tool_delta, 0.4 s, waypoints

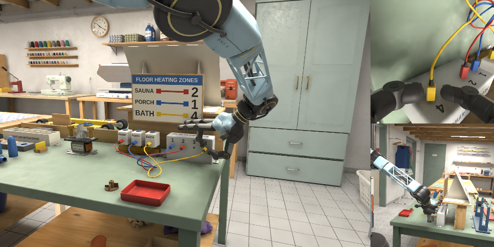R 78 262 826, -58 73 36, -71 -67 21, 21, tips 0 -23 157, 30 122 159, 0 21 160, -30 121 160. Camera 334, 0 20 98, 100 -1 0

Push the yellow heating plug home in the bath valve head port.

R533556423502501499501t500499500i500502498m500500500r500503497
